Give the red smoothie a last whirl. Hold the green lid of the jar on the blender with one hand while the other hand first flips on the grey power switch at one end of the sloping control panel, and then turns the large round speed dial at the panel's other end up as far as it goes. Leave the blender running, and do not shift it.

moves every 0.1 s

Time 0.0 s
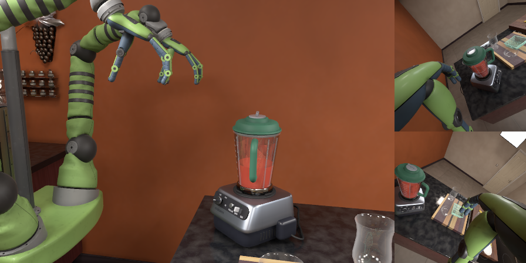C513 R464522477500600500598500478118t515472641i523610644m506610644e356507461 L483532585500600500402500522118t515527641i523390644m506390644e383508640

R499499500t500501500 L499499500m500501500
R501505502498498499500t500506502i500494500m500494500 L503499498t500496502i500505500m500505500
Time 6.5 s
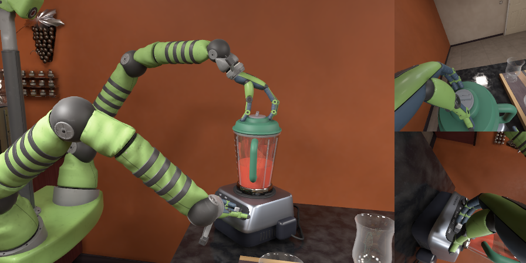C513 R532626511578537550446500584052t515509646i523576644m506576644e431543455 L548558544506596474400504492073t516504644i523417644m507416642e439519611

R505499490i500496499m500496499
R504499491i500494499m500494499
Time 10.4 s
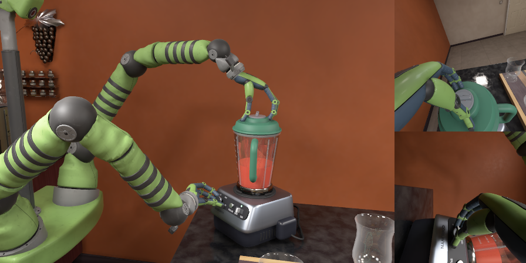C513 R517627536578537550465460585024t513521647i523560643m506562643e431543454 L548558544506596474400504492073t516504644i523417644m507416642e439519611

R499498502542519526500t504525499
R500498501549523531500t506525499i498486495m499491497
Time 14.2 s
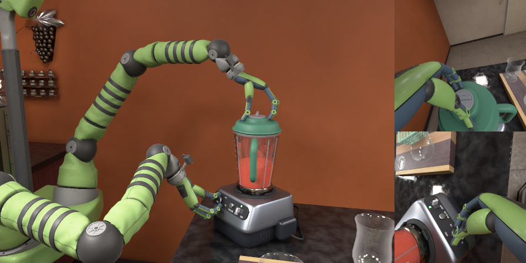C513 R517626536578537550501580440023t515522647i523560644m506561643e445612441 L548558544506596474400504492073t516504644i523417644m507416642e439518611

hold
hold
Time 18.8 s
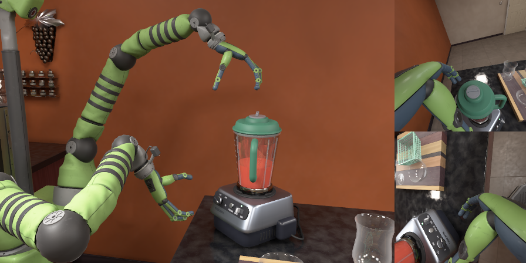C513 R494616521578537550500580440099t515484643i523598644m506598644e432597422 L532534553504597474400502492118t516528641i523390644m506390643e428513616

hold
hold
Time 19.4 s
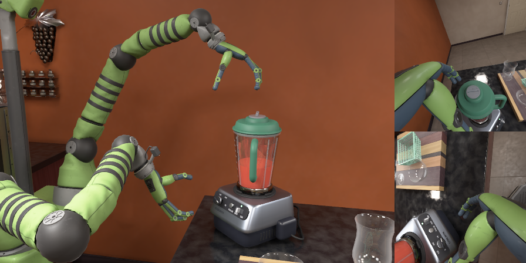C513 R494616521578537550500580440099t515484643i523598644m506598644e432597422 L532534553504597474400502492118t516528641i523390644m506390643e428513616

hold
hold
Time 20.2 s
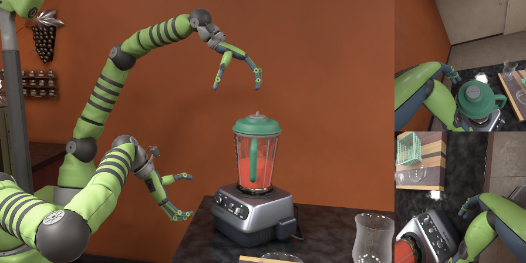C513 R494616521578537550500580440099t515484643i523598644m506598644e432597422 L532534553504597474400502492118t516528641i523390644m506390643e428513616

hold
hold
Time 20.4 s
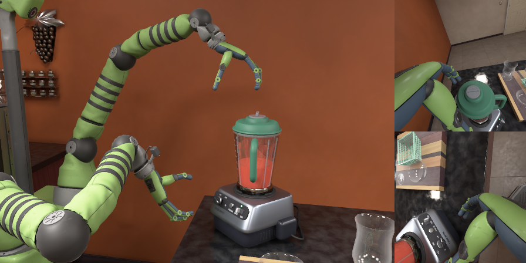C513 R494616521578537550500580440099t515484643i523598644m506598644e432597422 L532534553504597474400502492118t516528641i523390644m506390643e428513616

hold
hold
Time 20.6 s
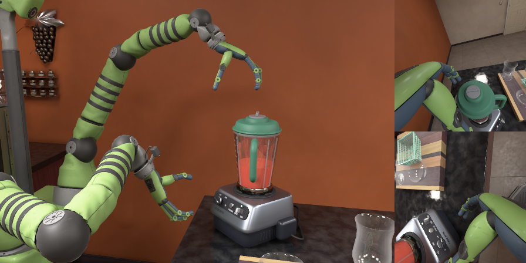C513 R494616521578537550500580440099t515484643i523598644m506598644e432597422 L532534553504597474400502492118t516528641i523390644m506390643e428513616

hold
hold
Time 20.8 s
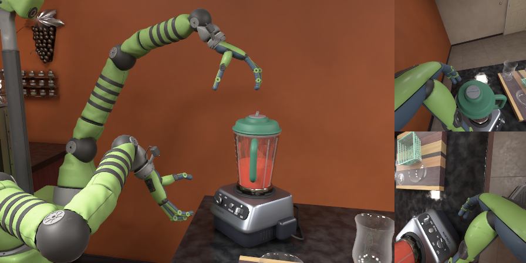C513 R494616521578537550500580440099t515484643i523598644m506598644e432597422 L532534553504597474400502492118t516528641i523390644m506390643e428513616

done
